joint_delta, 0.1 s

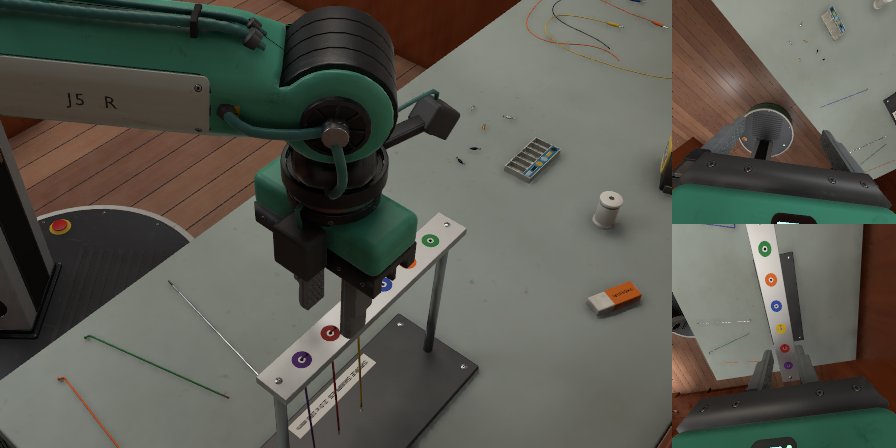R joints -28 113 21 82 111 -84 -50, 536 -637 232, -1 0 -100, 76 -65 0, 32. L joints 101 4 -80 79 -81 102 -104, 571 -89 287, 0 0 -100, 0 -100 0, 110. Torso joints 620. Camera 540 -1020 718, 0 70 -72, 100 1 1

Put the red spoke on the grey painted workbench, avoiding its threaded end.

R496501501498501502499481
